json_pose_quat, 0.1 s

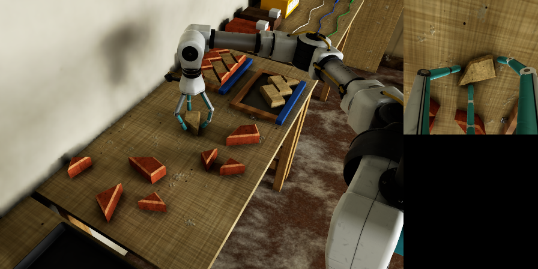R 641 -244 25, 0 0 -100, -23 -97 0, 89, tips 0 -36 200, 70 40 199, -31 18 199. Base. Camera 110 427 774, 43 -59 -69, -81 -59 0
{"arm": {"position": [0.641, -0.244, 0.025], "rotation": [0.001, 0.993, -0.114, 0.002], "gripper": 0.089, "thumb": [0.000, -0.036, 0.200], "index": [0.070, 0.040, 0.199], "middle": [-0.031, 0.018, 0.199]}, "base": [0.000, 0.000, 0.000]}

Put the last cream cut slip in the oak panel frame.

{"arm": {"gripper": 0.065, "thumb": [0.000, -0.023, 0.200], "index": [0.061, 0.035, 0.199], "middle": [-0.019, 0.011, 0.199]}}
